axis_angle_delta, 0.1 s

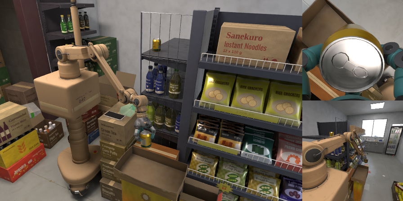R 777 -220 933, 29 -32 -90, -94 -26 -21, 50, tips 0 -46 119, 38 22 119, -14 8 113. Camera 1176 -1101 1677, -34 82 -46, 92 40 3

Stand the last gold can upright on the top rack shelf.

position: -1.5 1.0 4.1; rotation: 0.39 0.38 0.84 0.9; gripper: 3.5; thumb: 0.0 1.5 -0.5; index: -1.7 -1.6 -0.9; middle: 0.1 -0.1 -0.1
